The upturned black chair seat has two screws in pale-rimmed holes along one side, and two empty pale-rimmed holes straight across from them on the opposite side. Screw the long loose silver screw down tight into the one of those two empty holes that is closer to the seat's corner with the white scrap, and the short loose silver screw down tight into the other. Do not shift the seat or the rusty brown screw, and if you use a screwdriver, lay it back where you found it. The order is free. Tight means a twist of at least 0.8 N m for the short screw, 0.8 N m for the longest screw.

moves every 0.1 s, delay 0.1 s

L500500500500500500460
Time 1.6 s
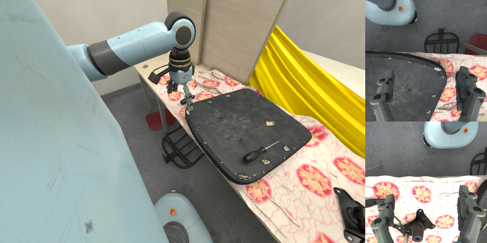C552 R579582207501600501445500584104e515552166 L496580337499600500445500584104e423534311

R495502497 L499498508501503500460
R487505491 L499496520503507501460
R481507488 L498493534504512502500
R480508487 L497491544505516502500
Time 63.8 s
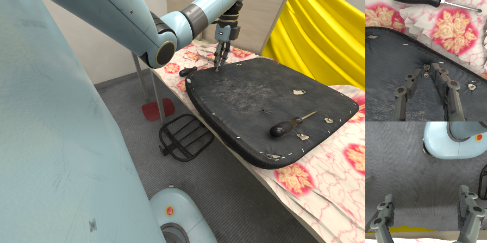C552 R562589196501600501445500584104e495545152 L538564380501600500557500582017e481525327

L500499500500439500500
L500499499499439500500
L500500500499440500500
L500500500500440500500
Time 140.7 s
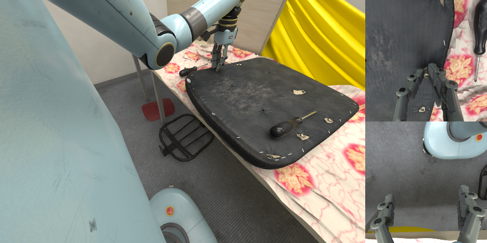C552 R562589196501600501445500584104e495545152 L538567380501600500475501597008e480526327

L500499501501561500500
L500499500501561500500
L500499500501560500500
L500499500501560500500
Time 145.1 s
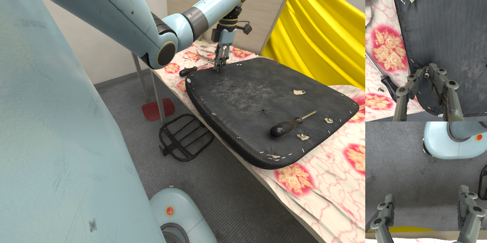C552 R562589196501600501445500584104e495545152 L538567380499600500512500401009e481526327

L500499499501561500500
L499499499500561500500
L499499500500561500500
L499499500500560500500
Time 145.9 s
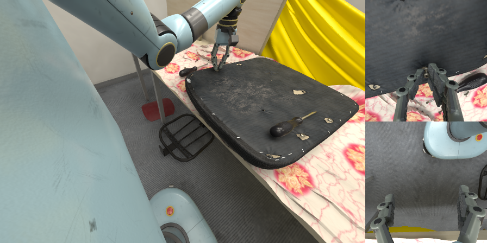C552 R562589196501600501445500584104e495545152 L538567380500600501402500521009e481526327

L499499500500560501500
L499499500501561500500
L499499500501561500500
L499499500501560500500
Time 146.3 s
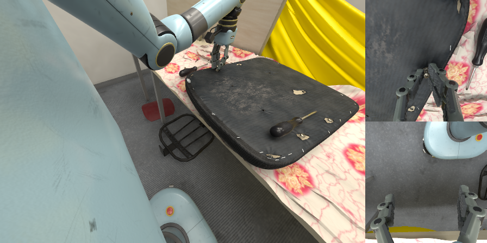C552 R562589196501600501445500584104e495545152 L538567380501600500454500589009e480526327

L500499501501560501500
L500499501500561501500
L500499500500561500500
L500499500501561500500
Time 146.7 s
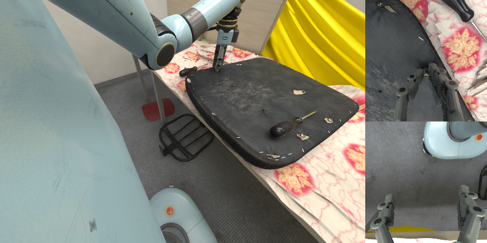C552 R562589196501600501445500584104e495545152 L538567380500600499541501591009e481526327

L500499500501561500500
L500499500500560500500
L500499500500560500500
L500499500501561500500
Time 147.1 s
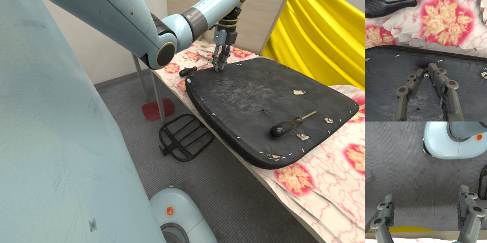C552 R562589196501600501446500584104e495545152 L538567380500600499596500526009e481526327

L500499500501561500500
L500499500500556500500
L500499500500536500500
hold
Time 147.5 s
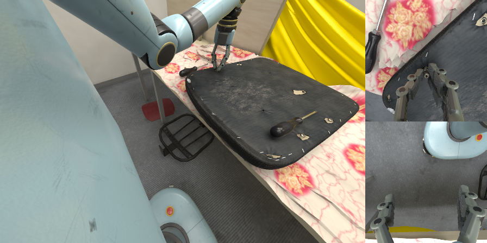C552 R562589196501600501445500584104e495545152 L538567380499600500585500447009e481526327

hold
L500499499500500500500
hold
L500499499500496500508
L500499499500475500500
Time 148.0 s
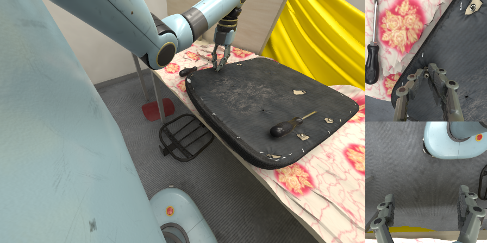C552 R562589196501600501445500584104e495545152 L538567380499600500582500443009e481526327

L500499499500453499500
L500499500500442499500
L499500501499440500500
L500500500499439500500
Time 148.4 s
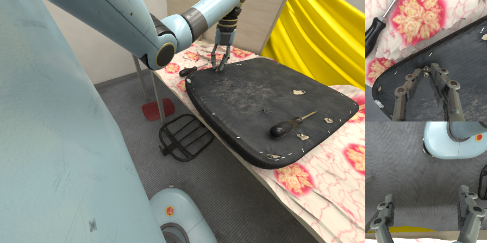C552 R562589196501600501445500584104e495545152 L538567380500600500600500507017e481526327

L500499500499439500500
L500499499500440500500
L500499500500440500500
L500500500500439500500
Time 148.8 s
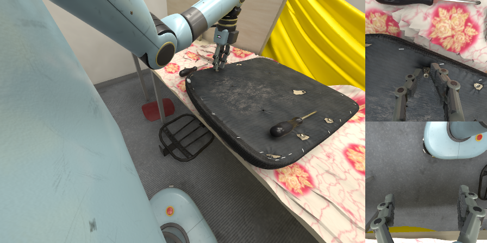C552 R562589196501600501445500584104e495545152 L538567380500600500558500582017e481526327

L500500500499439500500
L500500500499439499500
L500499500500440500500
L499499500500440500500
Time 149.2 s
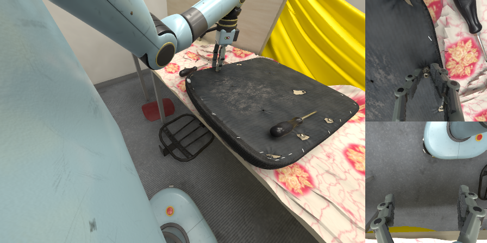C552 R562589196501600501445500584104e495545152 L538567380501600500472500596017e481526327

L500500499500439500500
L500500500500439500500
L500500500499440500500
L500499500499440499500
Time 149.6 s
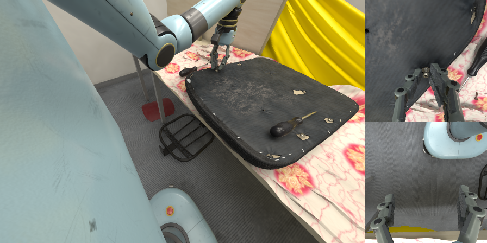C552 R562589196501600501445500584104e495545152 L538567380500600501408499539017e481526327

L499499500500439499500
L499500500500439500500
L500500500500440500500
L500500500500440500500
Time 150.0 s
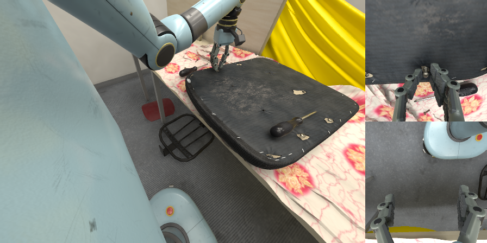C552 R562589196501600501445500584104e495545152 L538567380500600500407500463017e481526327

L500499500500439500500
L500499499499439499500
L500499499500440499500
L499500500500440500500
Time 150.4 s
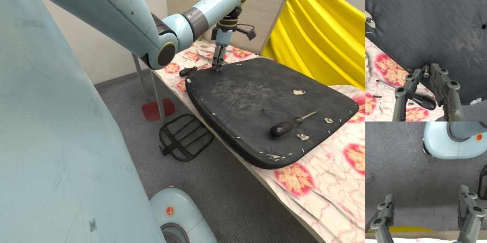C552 R562589196501600501445500584104e495545152 L538567380500600500471500404017e481526327

L500500500500447500492
L500500500500489500500
L500499500500534500500
L500499499500556500500
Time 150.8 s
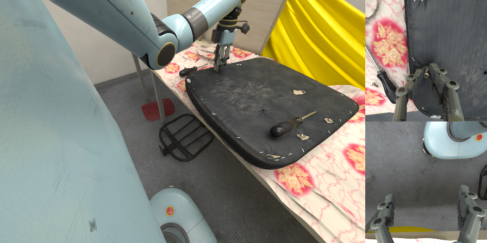C552 R562589196501600501445500584104e495545152 L538567380499600500522500402009e481526327

L500499499500560500500
L500499499500561500497
L499499499500561500500
L499499499501561500500
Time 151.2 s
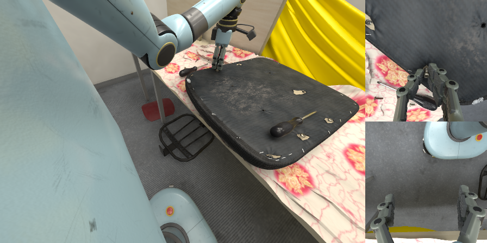C552 R562589196501600501445500584104e495545152 L538567380500600500439500421008e481526327

L499499500501561500500
L499499500500560501500
L499499500500560501500
L499499500501561500500
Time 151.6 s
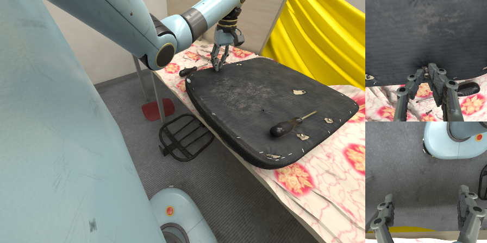C552 R562589196501600501445500584104e495545152 L538567380500600500400500498008e481526327

L499499500501561500500
L499499500501560501500
L499499500500560501500
L499499500500561500500
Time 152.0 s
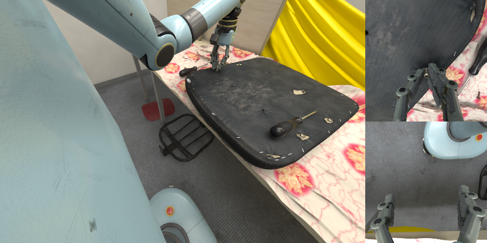C552 R562589196501600501445500584104e495545152 L538567380500600500428500569008e481526326

L499499501501561500500
L499499501501561500500
L500499500501560500500
L500499500501560500500
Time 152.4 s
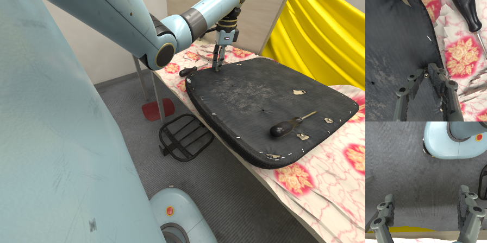C552 R562589196501600501445500584104e495545152 L538567380501600500520500598008e481526327

L500499500501561500500
L500499500501561500500
L500499500501560500500
L500499500500560500500
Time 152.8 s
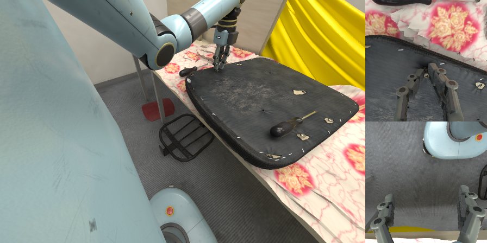C552 R562589196501600501445500584104e495545152 L538567380500600500588500547008e481526327

L500499500500561501500
L500499500501561500500
L500499500501557500500
L500499500500536500500
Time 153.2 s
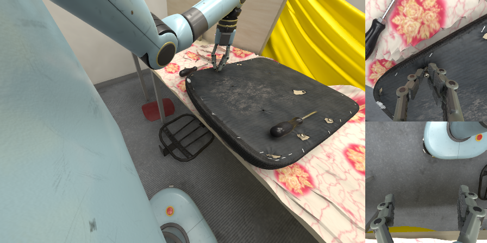C552 R562589196501600501446500584104e495545152 L538567380500600500592500461008e481526327

L500499499500513500500
hold
L500499499500500500500
hold
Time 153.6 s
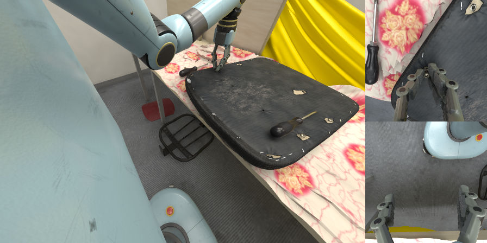C552 R562589196501600501445500584104e495545152 L538567380500600500582500442008e481526327

L500499500500496500509
L500499499500475500500
L500499499500453500500
L500499500500442500500
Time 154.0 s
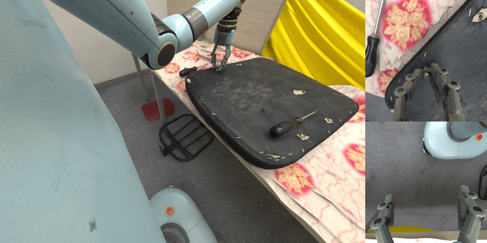C552 R562589196501600501445500584104e495545152 L538567380500600500593500464017e481526327

L500499500500440499500
L500500500500439499500
L499500500499439500500
L499500500499439500500
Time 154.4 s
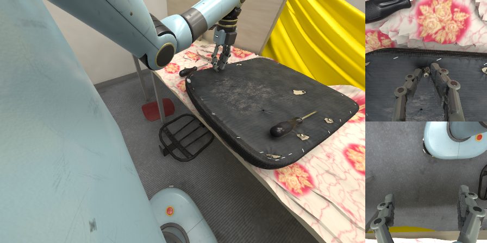C552 R562589196501600501445500584104e495545152 L538567380500600500587500549017e481526327

L500499500499440500500
L500500500500440500500
L500499500500439500500
L500500499500439500500
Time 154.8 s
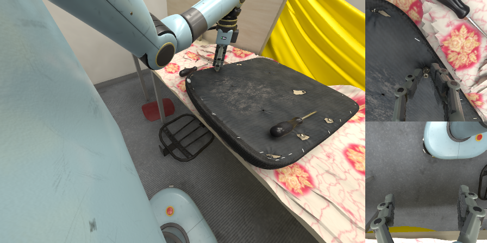C552 R562589196501600501445500584104e495545152 L538567380500600500505500600017e481526327

L500500500499440500500
L500500500499440499500
L500499500500439499500
L500499500500439500500
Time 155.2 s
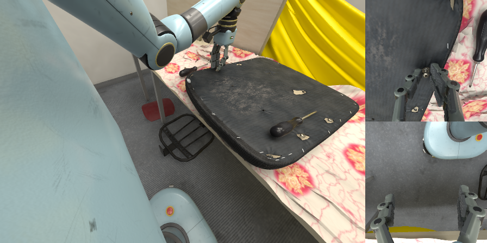C552 R562589196501600501445500584104e495545152 L538567380501600500434500575017e481526327

L500500500499440500500
L500500500499440500500
L499499500500439500500
L500499500500439500500
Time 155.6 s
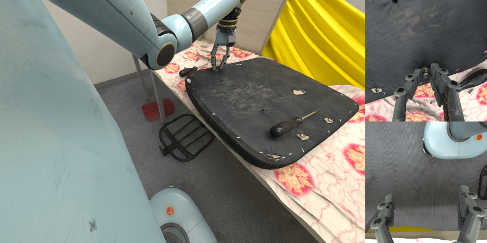C552 R562589196501600501445500584104e495545152 L538567380500600500400500495017e481526327

L500500499500440500500
L500500500500440500500
L500499500500439499500
L500499500500439499500
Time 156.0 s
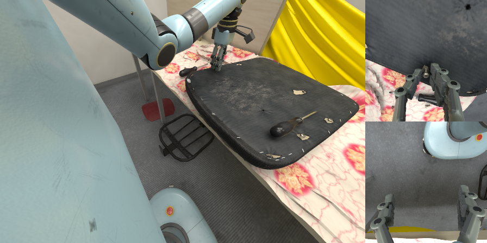C552 R562589196501600501445500584104e495545152 L538567380500600500450500413017e481526327

L499500500499440500500
L500500500499440500500
L500499500500447500491
L500499499500489500500
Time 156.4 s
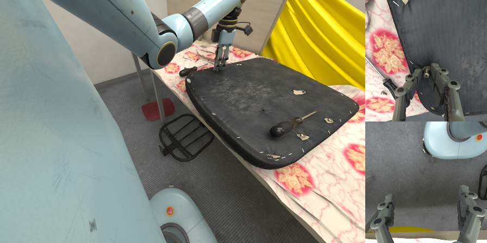C552 R562589196501600501445500584104e495545152 L538567380500600499524500403017e481526327

L499500499500534500500
L500500499501556500500
L500500499501561500500
L500500499500561500500
